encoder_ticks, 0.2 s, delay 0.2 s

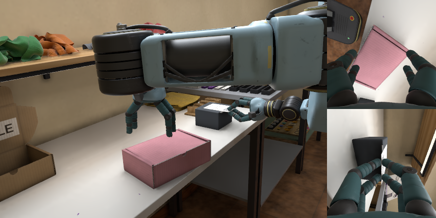R joints -34 22 11 119 3 -7 21, 471 -355 77, 98 -3 -18, 18 0 98, 0, tips 19 -7 131, 19 8 131, -19 8 132, -19 -8 131. L joints 87 30 -89 90 87 -90 -99, 501 104 147, 1 2 -100, 93 37 1, 97, tips 19 57 131, 19 -57 131, -19 -57 131, -19 57 131. Torso joints 695. Base. Camera 7 653 428, 60 -74 -30, -79 -62 -5
1656,2294,2179,3404,2084,1965,2290,0,19,-7,131,19,8,131,-19,8,132,-19,-8,131,3041,2389,1034,3072,3033,1019,927,97,19,57,131,19,-57,131,-19,-57,131,-19,57,131,695,0,0,2048

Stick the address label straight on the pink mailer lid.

1648,2317,2196,3455,2100,1919,2301,0,19,3,126,19,-8,123,-19,-9,123,-19,8,123,3039,2395,1038,2982,3007,1024,1062,97,19,56,131,19,-56,132,-19,-57,131,-19,57,131,695,0,0,2048
